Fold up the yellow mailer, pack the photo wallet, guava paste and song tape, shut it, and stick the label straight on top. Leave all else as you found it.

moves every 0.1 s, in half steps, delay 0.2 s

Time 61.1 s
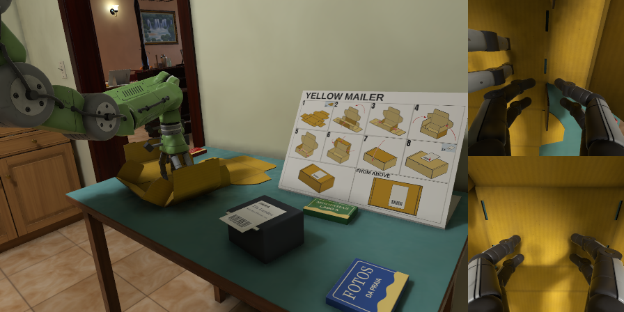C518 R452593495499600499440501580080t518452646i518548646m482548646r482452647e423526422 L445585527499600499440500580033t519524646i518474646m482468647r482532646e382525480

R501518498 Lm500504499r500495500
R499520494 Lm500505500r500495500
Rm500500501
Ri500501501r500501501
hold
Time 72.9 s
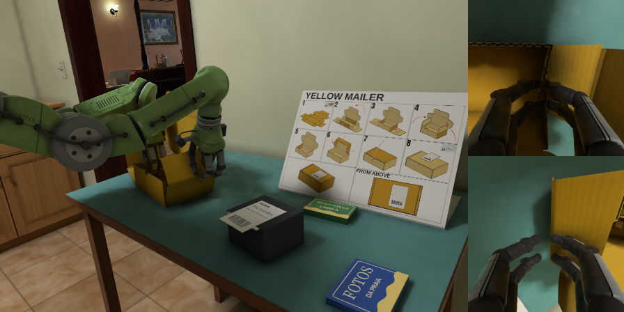C518 R473575463482593532443463574014t518484647i518515646m482515647r482484647e427533394 L428588513501600501442500581000t518499644i518486643m482494640r482507640e365534467

R479500525i500503501
R481504521
R485508516i500506502
R488512511i500507502m500503501
R490514508i500509503m500504501
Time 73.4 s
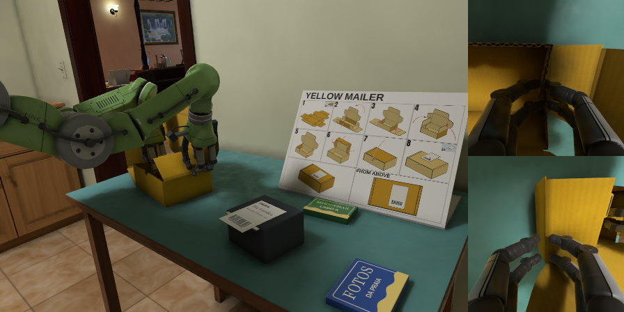C518 R468575471482593533443463574011t518484647i518511645m482514646r482484647e426533397 L428588513501600501442500581000t518499644i518486643m482494640r482507640e365534467

R491516506i500510504m500504502
R492518505497500498500i500512505m500505502
R492520505493500496500i500514506
R493522503490502493500i500515506m500501500
R496524502489502491500i500517507m500499499
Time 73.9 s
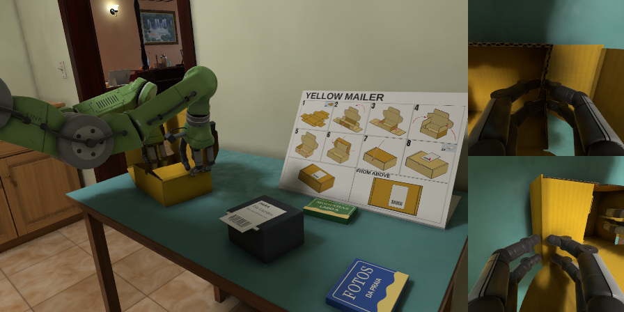C518 R466576472483593532443464574009t518484647i518510643m482517647r482484647e426533398 L428588513501600501442500581000t518499644i518486643m482494640r482507640e365534467

R496524502488502490500
R497522501486502489500i500501501m500498500
R497522498483500486500i500493498m500497501
R497524498480500487500i500491497r500501500
R498524499480502487500i500491497m500495500
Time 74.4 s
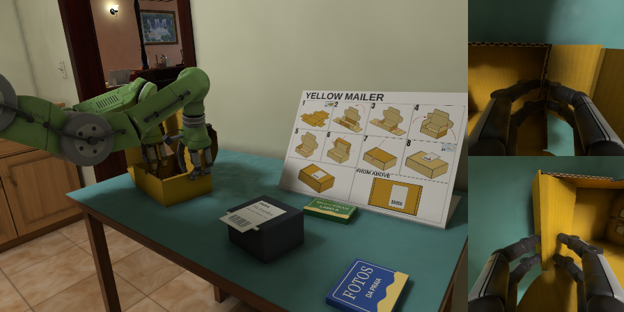C518 R466580473492598520441480578024t518484647i518524649m482519647r482483647e424533400 L427588513501600501442500581000t518499644i518486643m482494640r482507640e365535467

R498524499482502488500i500493498
R499524497483502489500i500494499m500495499
R499526497486502489500i500495499r500502500
R499526497491500492500
R500524496r500502499
